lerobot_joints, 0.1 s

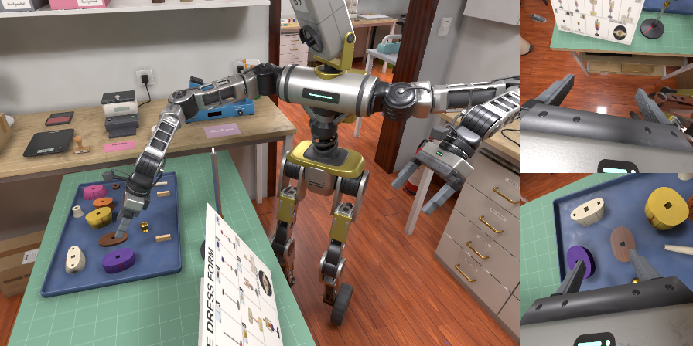R joints 75 46 -88 67 -127 62 79, 625 -400 84, 45 -31 -84, -69 -72 -11, 78. L joints 54 108 -46 128 -63 52 -34, 369 322 285, 50 -42 -76, -77 -62 -16, 110. Torso joints 465. Base. Camera 1057 302 751, -73 -40 -56, -48 88 0
{"right_j1.pos": 75.2, "right_j2.pos": 46.1, "right_j3.pos": -88.2, "right_j4.pos": 67.4, "right_j5.pos": -126.8, "right_j6.pos": 61.9, "right_j7.pos": 78.6, "right_grip.pos": 71, "left_j1.pos": 53.9, "left_j2.pos": 108.0, "left_j3.pos": -46.2, "left_j4.pos": 128.2, "left_j5.pos": -63.3, "left_j6.pos": 51.8, "left_j7.pos": -34.3, "left_grip.pos": 100, "t1.pos": 464.8, "forward.pos": 0.0, "left.pos": 0.0, "turn_left.pos": 0.0}

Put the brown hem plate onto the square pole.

{"right_j1.pos": 74.0, "right_j2.pos": 48.6, "right_j3.pos": -91.1, "right_j4.pos": 71.2, "right_j5.pos": -137.2, "right_j6.pos": 60.5, "right_j7.pos": 83.6, "right_grip.pos": 71, "left_j1.pos": 53.9, "left_j2.pos": 108.0, "left_j3.pos": -46.2, "left_j4.pos": 128.2, "left_j5.pos": -63.3, "left_j6.pos": 51.8, "left_j7.pos": -34.3, "left_grip.pos": 100, "t1.pos": 464.8, "forward.pos": 0.0, "left.pos": 0.0, "turn_left.pos": 0.0}
